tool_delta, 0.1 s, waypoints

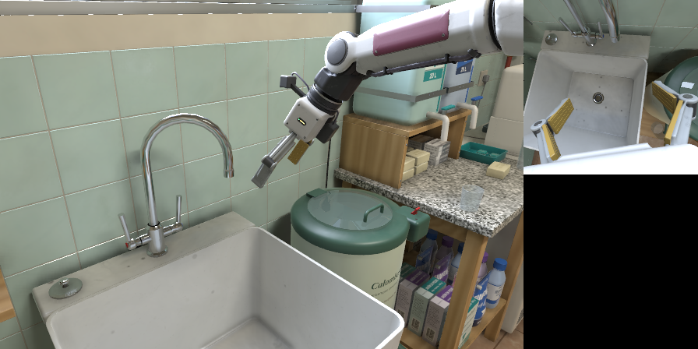R 29 311 733, -45 86 23, 51 3 86, 144. Camera 877, 0 40 92, 100 0 0

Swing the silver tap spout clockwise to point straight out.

R564528510504519490501
